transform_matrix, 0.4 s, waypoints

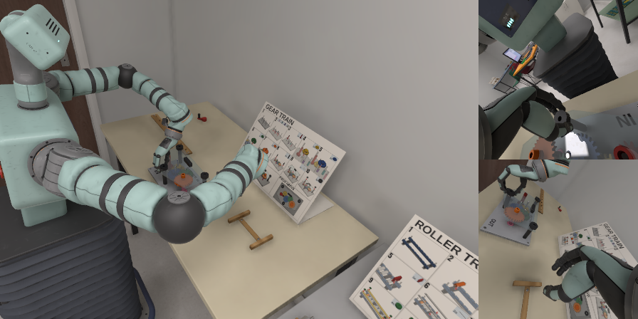R 502 -301 168, -1 -1 -100, 58 82 -1, 28, tips 13 19 104, 20 59 105, 5 59 105. L 374 10 96, 1 0 -100, 90 43 0, 21, tips 16 -23 104, 20 -56 105, 5 -58 105. Base. Camera 47 -869 807, 50 64 -59, 82 -57 7
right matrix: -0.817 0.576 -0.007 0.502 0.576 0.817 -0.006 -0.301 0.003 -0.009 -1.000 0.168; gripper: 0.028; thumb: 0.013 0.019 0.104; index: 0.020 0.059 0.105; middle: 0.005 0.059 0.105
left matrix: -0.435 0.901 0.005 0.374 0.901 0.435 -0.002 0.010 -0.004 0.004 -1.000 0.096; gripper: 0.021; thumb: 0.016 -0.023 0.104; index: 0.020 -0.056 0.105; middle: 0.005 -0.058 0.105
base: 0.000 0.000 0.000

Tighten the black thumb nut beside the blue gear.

right matrix: -0.822 0.569 -0.007 0.501 0.569 0.822 0.000 -0.302 0.006 -0.004 -1.000 0.168; thumb: 0.013 0.018 0.104
left matrix: -0.429 0.903 0.003 0.374 0.903 0.429 0.000 0.009 -0.001 0.002 -1.000 0.097; gripper: 0.027; thumb: 0.016 -0.021 0.104; index: 0.021 -0.060 0.105; middle: 0.004 -0.061 0.104
